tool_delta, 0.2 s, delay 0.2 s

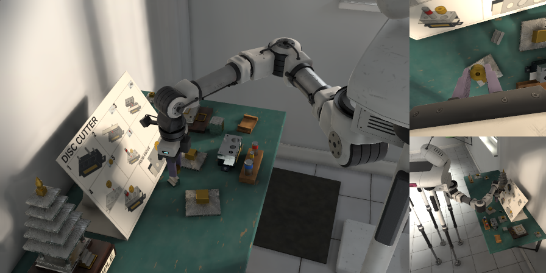R -108 886 929, -2 100 0, 29 0 96, 28. Base. Camera 1021, -2 64 77, 100 3 0

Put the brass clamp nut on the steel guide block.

R462615499499499500487 B500500500
